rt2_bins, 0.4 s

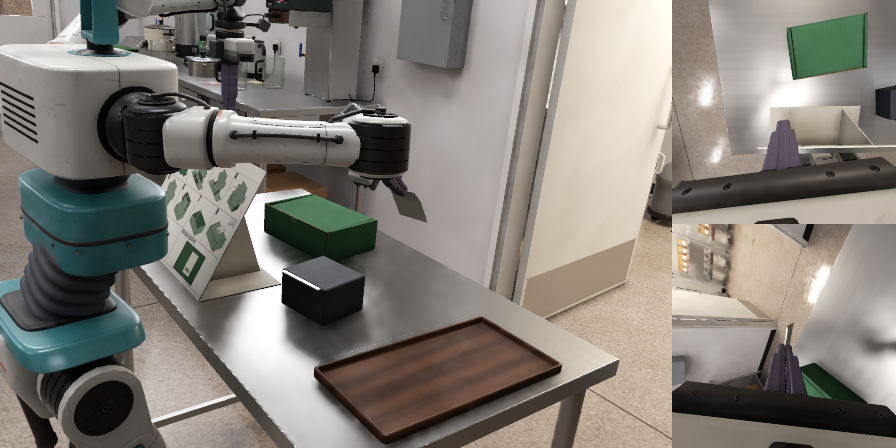R 641 -184 184, 75 13 -64, -63 -11 -77, 0. L 441 188 303, 0 0 -100, -1 -100 0, 0. Base. Camera -357 -1054 573, 64 69 -34, 74 -66 7

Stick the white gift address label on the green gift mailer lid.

0 124 146 135 127 135 124 255 150 127 115 117 127 128 255 128 128 128
